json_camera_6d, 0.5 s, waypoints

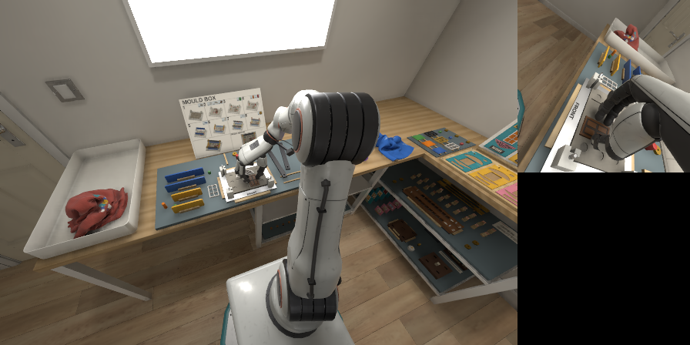R -28 20 809, -1 68 74, -98 15 -15, 26, tips 21 43 177, 34 90 178, 9 91 177, -14 57 91, -31 56 81. Base. Camera 669, 0 -68 -74
{"arm": {"position": [-0.028, 0.020, 0.809], "rotation": [0.218, 0.720, -0.659, -0.976, 0.155, -0.153], "gripper": 0.026, "thumb": [0.021, 0.043, 0.177], "index": [0.034, 0.090, 0.178], "middle": [0.009, 0.091, 0.177], "ring": [-0.014, 0.057, 0.091], "little": [-0.031, 0.056, 0.081]}, "base": [0.000, 0.000, 0.000]}

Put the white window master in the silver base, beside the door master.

{"arm": {"position": [-0.028, 0.011, 0.801], "rotation": [0.217, 0.720, -0.659, -0.976, 0.154, -0.153], "gripper": 0.028, "thumb": [0.021, 0.042, 0.177], "index": [0.034, 0.091, 0.178], "middle": [0.009, 0.091, 0.178], "ring": [-0.014, 0.057, 0.093], "little": [-0.030, 0.055, 0.085]}, "base": [0.000, 0.000, 0.000]}
